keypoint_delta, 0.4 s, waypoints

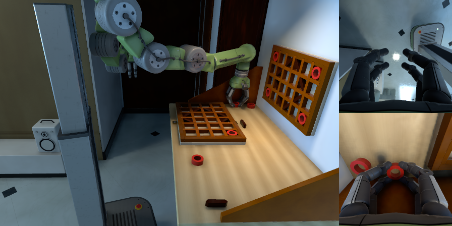R 346 428 1034, -1 100 8, -100 -1 -3, 13, tips 19 -15 146, 18 14 146, -18 15 146, -18 -15 146. L -234 389 1401, 1 100 0, 11 0 -99, 30, tips 18 23 147, 18 -23 147, -18 -23 147, -18 23 147. Base. Camera 445, 1 43 90, 100 -1 0

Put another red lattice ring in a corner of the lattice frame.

R483466496488500500514500501t499507497i500490496m500489496r500511496 L500500500499500505500500496t500500500i500500500m500500500r500500500 B500500500
